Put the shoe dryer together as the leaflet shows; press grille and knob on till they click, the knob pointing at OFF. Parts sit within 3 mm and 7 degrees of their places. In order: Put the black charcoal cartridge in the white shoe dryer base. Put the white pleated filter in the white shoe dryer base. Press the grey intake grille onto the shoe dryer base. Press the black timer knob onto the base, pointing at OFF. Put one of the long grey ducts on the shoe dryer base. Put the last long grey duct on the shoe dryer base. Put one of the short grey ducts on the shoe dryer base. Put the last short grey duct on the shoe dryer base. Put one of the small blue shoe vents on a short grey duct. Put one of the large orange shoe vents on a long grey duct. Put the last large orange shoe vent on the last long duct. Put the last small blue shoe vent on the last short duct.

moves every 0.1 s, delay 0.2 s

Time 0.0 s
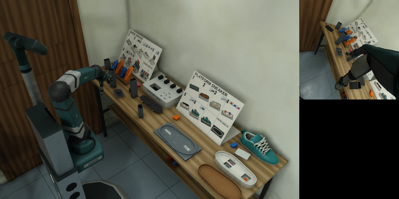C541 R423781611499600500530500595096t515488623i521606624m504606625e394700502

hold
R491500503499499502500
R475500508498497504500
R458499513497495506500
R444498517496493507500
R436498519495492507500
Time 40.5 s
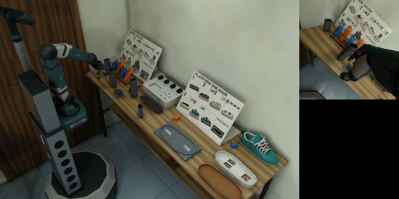C541 R413805669486599504573508568031t515515624i515578626m506543574e360699588

R552530488507518498500
R537529491505512498500
R521524494503507498500
R510514496
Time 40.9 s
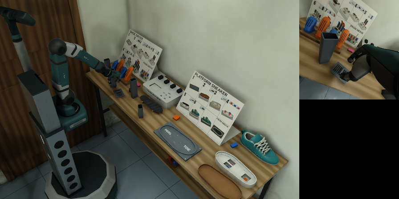C541 R432816666489598517588502548031t515515624i515578626m506543574e372699600

R505506497
R502501498
hold
R500501500
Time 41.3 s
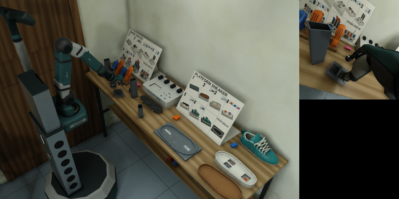C541 R435820665491598518589500545031t515515624i515578626m506543574e375700603

R500511501
R499521501501501501500
R499528502
R499529503
R499524502500499500500
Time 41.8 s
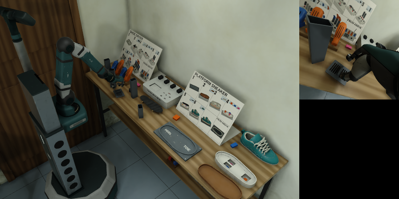C541 R435826666490598519590500545031t515515624i515578626m506543574e381702608

R499517501
R499508500
hold
hold
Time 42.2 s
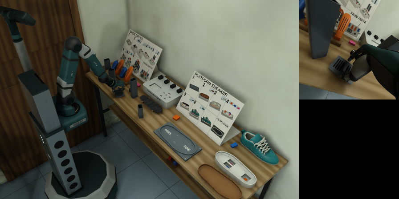C541 R434835666490598519589500545031t515515624i515578626m506543574e387705614

Rt500506500i500495500
R500500500
Ri500495500
Rt500504500i500494500
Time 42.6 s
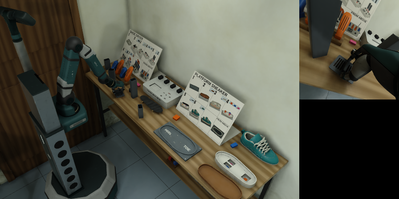C541 R434835666490598519589500545025t515519624i515575626m506543574e387705614

Ri500494500
Rt500501500i500497499
R500500500500499499500m500500498
R500500501496493497500
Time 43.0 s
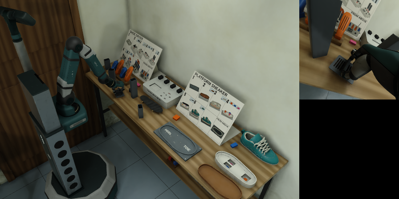C541 R434835666490598519589500545023t515520624i515572626m506543574e387705614

R499501502492487495500t500503500i500499500m500500497
R499500503488479492500
R498500503486474489500
R497500503486472487500i500496499
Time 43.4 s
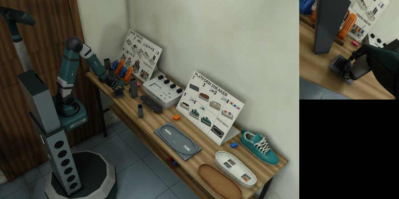C541 R434835667495600508580499560023t515520625i515573625m506544571e387705614

R497500503488474487500
R498500502491480489500
R498500501494486492500
R498500501497492495500
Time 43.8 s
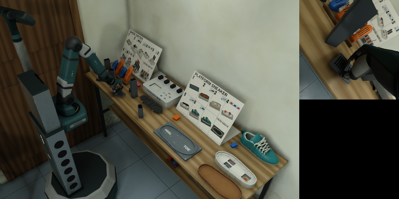C541 R434835667513599491554500584023t515520625i515572625m506544571e386705615

hold
hold
hold
hold
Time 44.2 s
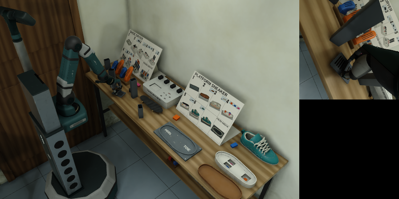C541 R434835667518598490548500588023t515520625i515572625m506544571e385705615

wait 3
Rt500510498i501492499
R499498499t501519496i502483497m500500498
R500484499t502527492i504475493m500500497
R501467500i503474492m500500497
R504450500500501500500t502527492i503474492m500500497
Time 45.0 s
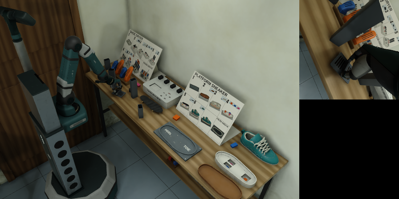C541 R433835667518598490548500588021t515521624i515571625m506544569e384704613

R509440501500502500500m500500497
R517437501500503500500m500500497
R526439502500505500500
R539448502500507500500m500501498
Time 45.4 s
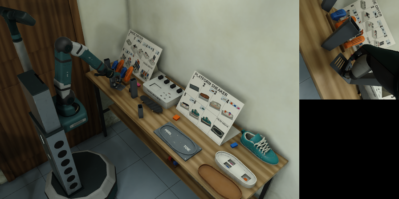C541 R436813667518598490549500587020t514522624i515571625m506544565e370699599

R550458503500508500500
R561475503499508500500
R566491503500509500500
R568506502500509500500
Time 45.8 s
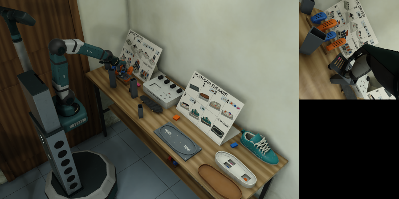C541 R453793669517598489557500582020t514522624i515571625m506545563e373699600

R567516501500508499500
R565525500500507499500
R563531499500506499500
R556537497500506499500
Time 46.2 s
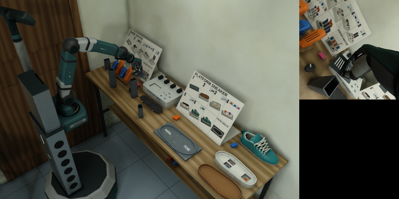C541 R479796670514598486567501575020t514522624i515571625m506545563e392706611

R547540494501505499500
R530538493501504498500
R513531494
R502518496
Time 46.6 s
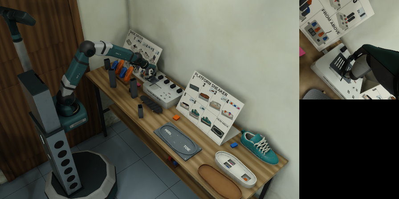C541 R501811669513598485572501569020t514522624i515571625m506545563e409717617

R500507498
hold
Rt504527492
hold
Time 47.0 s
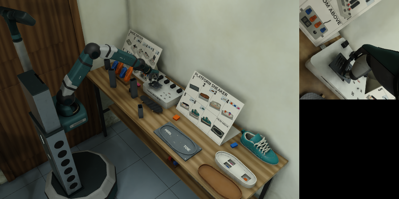C541 R502817668514598485573500568020t514522624i515571625m506545563e411718617

R500501500501502501500
R500503499503504501500
R500505499
R500505500
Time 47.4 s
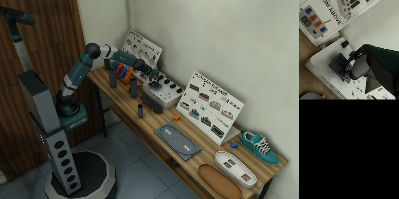C541 R502817668513598486574500567020t515522624i515571625m506545563e411718617

R500507500
R500509500
hold
R500502500
